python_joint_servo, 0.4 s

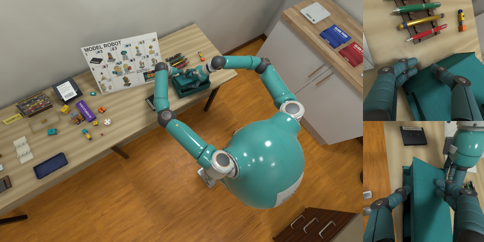R joints 102 46 -54 98 74 -70 76, 593 39 893, 33 49 -81, 95 -15 29, 47, tips 0 -33 146, 12 32 146, -12 32 147. L joints 109 42 -71 51 115 -65 91, 703 42 828, 12 -57 -81, -45 -76 47, 24, tips 0 21 145, 12 -20 147, -12 -20 147. Torso joints 352. Base. Camera 135 477 1877, 25 -25 -94, -56 -83 7
right.servo_j([1.783, 0.805, -0.943, 1.705, 1.296, -1.214, 1.327])
right.gripper.move(0.047)
right.move_thumb(0.000, -0.033, 0.146)
right.move_index(0.012, 0.032, 0.146)
right.move_middle(-0.012, 0.032, 0.147)
left.servo_j([1.907, 0.738, -1.247, 0.885, 2.003, -1.127, 1.580])
left.gripper.move(0.024)
left.move_thumb(0.000, 0.021, 0.145)
left.move_index(0.012, -0.020, 0.147)
left.move_middle(-0.012, -0.020, 0.147)
torso.move(0.352)
base.move(0.000, 0.000, 0.000)

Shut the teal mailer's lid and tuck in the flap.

right.servo_j([1.798, 0.790, -0.953, 1.622, 1.373, -1.220, 1.283])
right.gripper.move(0.033)
right.move_thumb(0.000, -0.030, 0.146)
right.move_index(0.012, 0.031, 0.147)
right.move_middle(-0.012, 0.031, 0.147)
left.servo_j([1.907, 0.739, -1.246, 0.886, 2.003, -1.127, 1.578])
left.gripper.move(0.026)
left.move_thumb(0.000, 0.022, 0.145)
left.move_middle(-0.012, -0.021, 0.147)
